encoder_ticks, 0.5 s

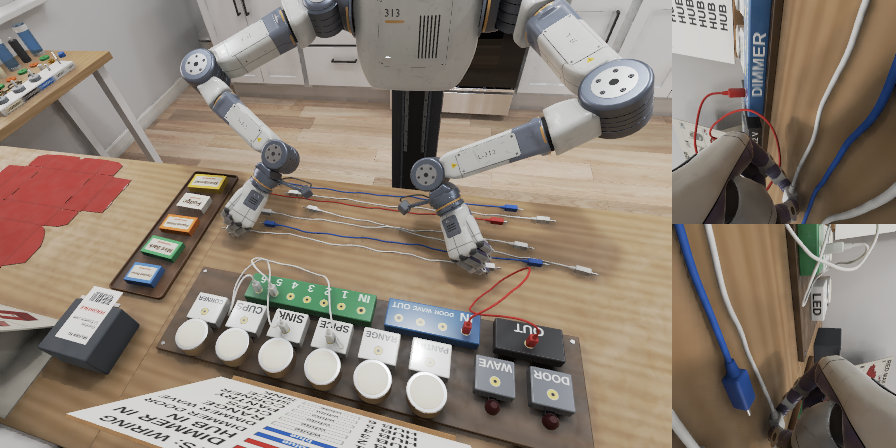R joints 62 60 -92 114 11 -87 49, 521 -386 813, 4 -72 -70, 100 5 0, 2, tips 15 35 124, 16 58 125, 7 45 63, -10 41 57, -22 41 52. L joints 85 26 -119 106 34 -102 76, 527 209 813, 0 72 -69, -100 0 0, 0, tips 15 -37 124, 16 -59 125, 7 -45 62, -10 -42 56, -22 -42 51. Torso joints 651. Base. Camera 1011 91 1485, -61 -25 -75, -25 96 -12
2756,2733,1002,3348,2169,1058,2611,2,15,35,124,16,58,125,7,45,63,-10,41,57,-22,41,52,3011,2341,697,3259,2432,888,2908,0,15,-37,124,16,-59,125,7,-45,62,-10,-42,56,-22,-42,51,651,0,0,2048

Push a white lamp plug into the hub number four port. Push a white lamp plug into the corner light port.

2816,2762,1041,3409,2258,1037,2582,0,17,42,122,17,52,123,7,45,63,-10,43,56,-22,42,51,3079,2386,781,3338,2509,884,2887,0,16,-44,122,17,-50,122,7,-45,62,-10,-43,56,-22,-42,51,653,0,0,2048
